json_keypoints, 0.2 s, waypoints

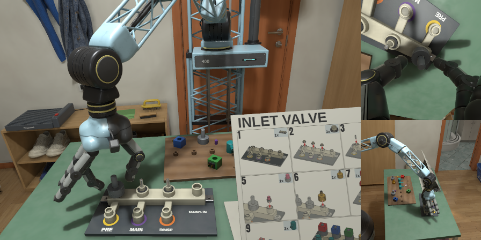R 867 -292 84, 2 -3 -100, 48 -88 3, 50, tips 0 -38 175, 30 123 159, 0 35 178, -30 116 164. Base. Camera 1335 -63 458, -90 -10 -42, -9 99 -6
{"arm": {"points": [864.9, -289.0, 204.3, 850.7, -261.3, 83.2, 884.2, -322.9, 85.6], "thumb": [0.0, -38.0, 175.4], "index": [30.3, 122.5, 158.9], "middle": [0.0, 35.4, 177.7], "ring": [-30.3, 116.2, 164.3]}, "base": [0.0, 0.0, 0.000]}

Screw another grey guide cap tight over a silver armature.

{"arm": {"points": [845.6, -275.5, 244.0, 826.9, -251.4, 122.9, 870.6, -304.6, 125.2], "thumb": [0.0, -37.5, 175.4], "index": [30.3, 123.8, 158.0], "middle": [0.0, 35.1, 177.6], "ring": [-30.3, 121.0, 160.5]}}
